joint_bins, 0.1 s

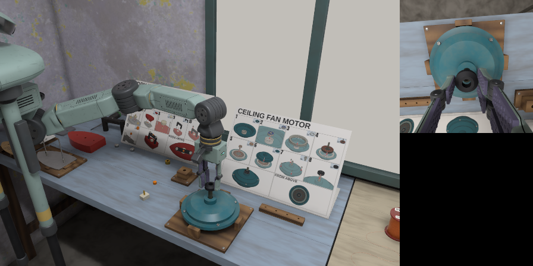R joints 49 106 94 55 75 96 80, 373 -640 930, 0 0 -100, 8 100 0, 36. Torso joints 619. Base. Camera -387 -1060 1569, 76 45 -47, 51 -86 -2

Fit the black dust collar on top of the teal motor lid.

128 127 128 128 128 127 128 0 128 128 128 128
